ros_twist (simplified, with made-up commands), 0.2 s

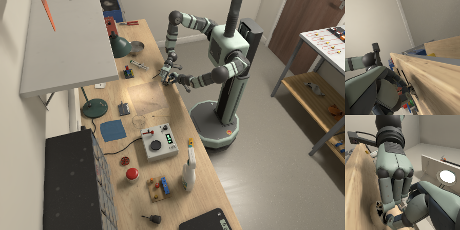R 510 27 45, 52 48 -71, 38 61 69, 39, tips 16 5 103, 13 76 106, 5 37 63, -8 34 56. L 475 24 26, 79 -29 -54, 34 94 0, 0, tips 15 -32 91, 16 -44 92, 5 -37 55, -9 -35 48. Base. Camera 832 1123 1115, -21 -58 -79, -95 32 2

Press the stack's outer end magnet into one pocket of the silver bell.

right_twist: {linear: {x: 0.000, y: 0.000, z: 0.000}, angular: {x: 0.00, y: 0.00, z: 0.00}}
right_gripper: {position: 0.045}
right_thumb: {thumb_x: 0.000, thumb_y: 0.000, thumb_z: 0.000}
right_index: {index_x: 0.000, index_y: 0.000, index_z: 0.000}
right_middle: {middle_x: 0.000, middle_y: 0.000, middle_z: 0.000}
right_ring: {ring_x: 0.000, ring_y: 0.000, ring_z: 0.000}
left_twist: {linear: {x: 0.004, y: 0.002, z: -0.003}, angular: {x: 0.00, y: 0.00, z: 0.00}}
left_gripper: {position: 0.000}
left_thumb: {thumb_x: 0.000, thumb_y: 0.000, thumb_z: 0.000}
left_index: {index_x: 0.000, index_y: 0.000, index_z: 0.000}
left_middle: {middle_x: 0.000, middle_y: 0.000, middle_z: 0.000}
left_ring: {ring_x: 0.000, ring_y: 0.000, ring_z: 0.000}
cmd_vel: {linear: {x: 0.000, y: 0.000}, angular: {z: 0.00}}
